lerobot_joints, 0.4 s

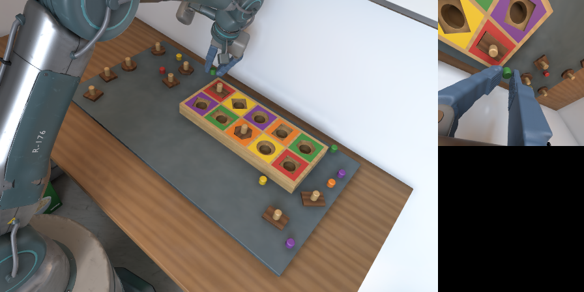R joints 10 34 83 21 59 -33, 671 -36 100, 15 29 -94, -24 94 25, 17. Torso joints 27. Base. Camera 17 -361 659, 58 24 -78, 48 -88 9
{"j1.pos": 10.2, "j2.pos": 33.6, "j3.pos": 83.0, "j4.pos": 21.4, "j5.pos": 59.4, "j6.pos": -33.1, "grip.pos": 19, "t1.pos": 27.2, "forward.pos": 0.0, "left.pos": 0.0, "turn_left.pos": 0.0}

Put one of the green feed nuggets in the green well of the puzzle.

{"j1.pos": 17.9, "j2.pos": 25.6, "j3.pos": 97.0, "j4.pos": 22.0, "j5.pos": 55.1, "j6.pos": -39.0, "grip.pos": 19, "t1.pos": 27.1, "forward.pos": 0.1, "left.pos": 0.0, "turn_left.pos": 0.0}
